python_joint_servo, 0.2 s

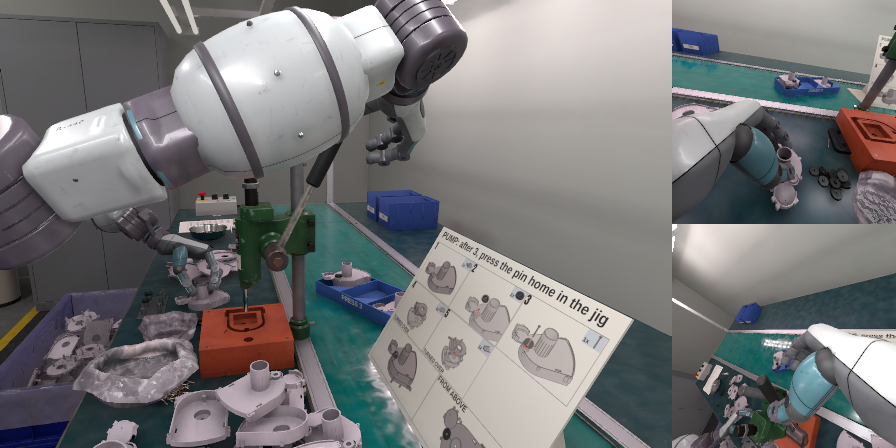R joints 133 29 -60 33 119 -93 28, 944 -224 1202, -45 79 -42, 88 31 -36, 72, tips 22 12 153, 30 104 155, 6 105 155. L joints 103 75 -83 130 37 -42 106, 676 212 807, 19 -60 -78, -96 -29 -1, 23, tips 22 -36 153, 34 -78 155, 8 -80 155. Torso joints 284. Base. Camera 724 -904 1231, 26 94 -23, 96 -27 1
right.servo_j([2.322, 0.510, -1.054, 0.581, 2.084, -1.620, 0.484])
right.gripper.move(0.072)
right.move_thumb(0.022, 0.012, 0.153)
right.move_index(0.030, 0.104, 0.155)
right.move_middle(0.006, 0.105, 0.155)
left.servo_j([1.803, 1.318, -1.453, 2.270, 0.643, -0.735, 1.842])
left.gripper.move(0.023)
left.move_thumb(0.022, -0.036, 0.153)
left.move_index(0.034, -0.078, 0.155)
left.move_middle(0.008, -0.080, 0.155)
torso.move(0.284)
base.move(0.000, 0.000, 0.000)

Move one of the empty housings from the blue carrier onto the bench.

right.servo_j([2.322, 0.510, -1.053, 0.582, 2.084, -1.619, 0.484])
right.gripper.move(0.073)
left.servo_j([1.806, 1.322, -1.451, 2.273, 0.650, -0.734, 1.838])
left.gripper.move(0.024)
left.move_thumb(0.022, -0.035, 0.153)
left.move_index(0.034, -0.080, 0.155)
left.move_middle(0.008, -0.081, 0.155)
